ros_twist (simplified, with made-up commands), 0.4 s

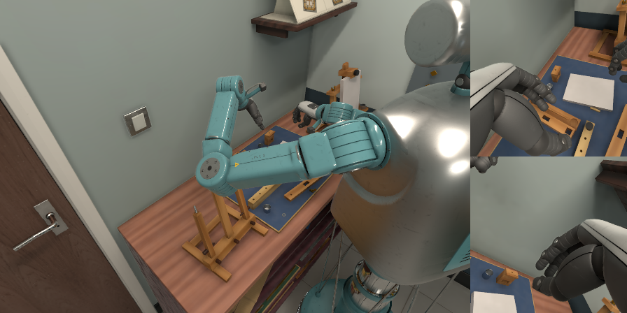R 478 106 1100, 45 6 -89, 89 12 45, 8, tips 15 35 124, 24 58 125, 6 58 125. L 458 274 1150, -23 -43 -87, -97 16 18, 47, tips 15 -16 125, 24 -78 126, 6 -77 125. Base. Camera -338 560 1696, 75 -17 -64, -27 -96 -6

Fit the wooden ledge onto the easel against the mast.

right_twist: {linear: {x: 0.000, y: 0.000, z: 0.000}, angular: {x: 0.00, y: 0.00, z: 0.00}}
right_gripper: {position: 0.009}
right_thumb: {thumb_x: 0.000, thumb_y: 0.000, thumb_z: 0.000}
right_index: {index_x: 0.000, index_y: 0.000, index_z: 0.000}
right_middle: {middle_x: 0.000, middle_y: 0.000, middle_z: 0.000}
left_twist: {linear: {x: 0.052, y: -0.073, z: -0.099}, angular: {x: 0.30, y: -0.51, z: -0.41}}
left_gripper: {position: 0.047}
left_thumb: {thumb_x: 0.000, thumb_y: 0.000, thumb_z: 0.000}
left_index: {index_x: 0.000, index_y: 0.000, index_z: 0.000}
left_middle: {middle_x: 0.000, middle_y: 0.000, middle_z: 0.000}
cmd_vel: {linear: {x: 0.000, y: 0.000}, angular: {z: 0.000}}
